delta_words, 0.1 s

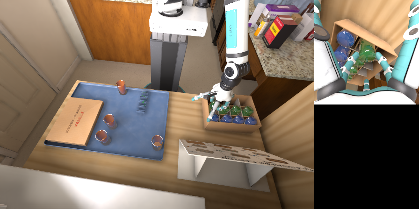R 321 633 433, 0 100 1, 49 -1 87, 158, tips 0 -118 127, 111 -36 129, 19 27 154, -69 95 129, -28 -9 153. Base. Camera 1552, 1 83 56, 100 -2 0

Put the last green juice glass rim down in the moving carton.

R down 18 away 1 tipaway 0 close 10t500500500i500500500m496496498r500500499l505503498 B500500500
